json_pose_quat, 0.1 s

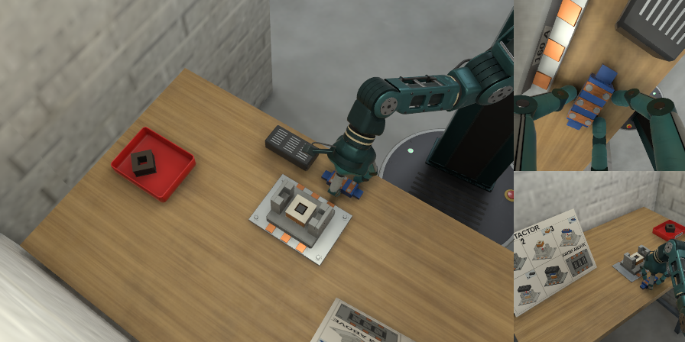R 461 -283 20, 0 -1 -100, -100 8 0, 46, tips 0 -41 152, 23 13 152, -22 13 152. Base. Camera 966 -164 1047, -37 -27 -89, -50 86 -5
{"arm": {"position": [0.461, -0.283, 0.020], "rotation": [0.003, 0.679, -0.734, 0.002], "gripper": 0.046, "thumb": [0.000, -0.041, 0.152], "index": [0.023, 0.013, 0.152], "middle": [-0.022, 0.013, 0.152]}, "base": [0.000, 0.000, 0.000]}

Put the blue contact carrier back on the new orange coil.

{"arm": {"gripper": 0.040, "thumb": [0.000, -0.042, 0.152], "index": [0.019, 0.011, 0.152], "middle": [-0.018, 0.011, 0.152]}}
